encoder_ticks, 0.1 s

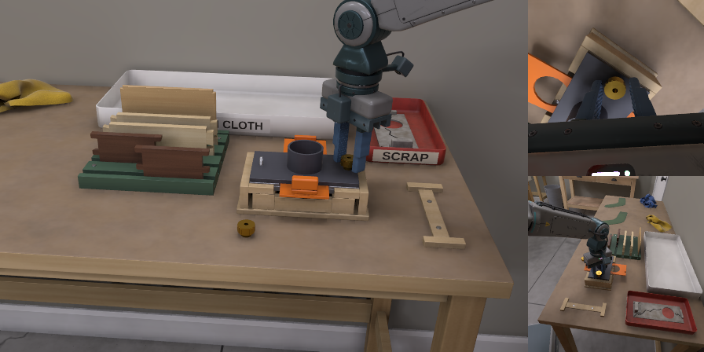R joints 34 42 56 96 -39 62 -75, 588 39 77, 1 0 -100, -95 -32 -1, 34. Torso joints 434. Camera -186 422 496, 84 -26 -47, -28 -96 2
2431,2526,2686,3144,1606,2758,1199,34,434

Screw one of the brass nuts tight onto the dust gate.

2470,2573,2763,3142,1542,2795,907,34,434
